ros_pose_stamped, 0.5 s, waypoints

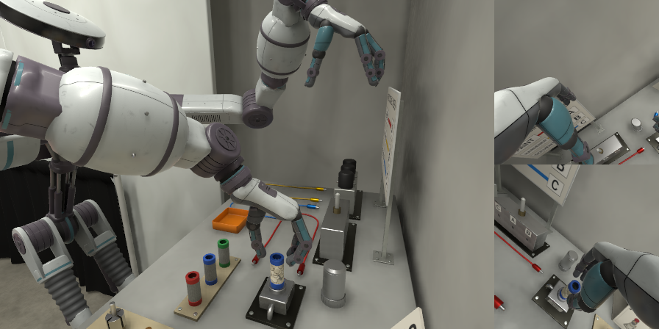R 747 -25 993, 0 0 -100, 97 26 0, 42, tips 22 26 154, 29 88 155, 6 89 154. L 819 204 1333, 0 0 -100, -100 0 0, 119, tips 22 14 152, 30 -130 154, 6 -130 154. Base. Camera 940 -489 1334, -46 84 -29, 88 47 -4
right_pose: {position: {x: 0.7475, y: -0.0248, z: 0.9928}, orientation: {x: 0.609, y: 0.793, z: 0.001, w: 0.000}}
right_gripper: {position: 0.0416}
right_thumb: {thumb_x: 0.0216, thumb_y: 0.0263, thumb_z: 0.1535}
right_index: {index_x: 0.0295, index_y: 0.0877, index_z: 0.1550}
right_middle: {middle_x: 0.0055, middle_y: 0.0889, middle_z: 0.1544}
left_pose: {position: {x: 0.8192, y: 0.2042, z: 1.3332}, orientation: {x: -0.707, y: 0.708, z: 0.002, w: 0.001}}
left_gripper: {position: 0.1190}
left_thumb: {thumb_x: 0.0215, thumb_y: 0.0136, thumb_z: 0.1519}
left_index: {index_x: 0.0299, index_y: -0.1296, index_z: 0.1536}
left_middle: {middle_x: 0.0058, middle_y: -0.1302, middle_z: 0.1545}
base: {forward: 0.0000, left: 0.0000, turn_left: 0.000}

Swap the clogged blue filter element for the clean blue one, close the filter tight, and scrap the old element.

right_pose: {position: {x: 0.7476, y: -0.0251, z: 0.9649}, orientation: {x: 0.609, y: 0.793, z: 0.002, w: 0.001}}
right_gripper: {position: 0.0219}
right_thumb: {thumb_x: 0.0218, thumb_y: 0.0355, thumb_z: 0.1536}
right_index: {index_x: 0.0294, index_y: 0.0742, index_z: 0.1551}
right_middle: {middle_x: 0.0055, middle_y: 0.0791, middle_z: 0.1544}
left_pose: {position: {x: 0.8187, y: 0.2040, z: 1.3331}, orientation: {x: -0.707, y: 0.708, z: 0.001, w: 0.001}}
left_middle: {middle_x: 0.0058, middle_y: -0.1301, middle_z: 0.1545}
base: {forward: -0.0001, left: -0.0001, turn_left: 0.000}
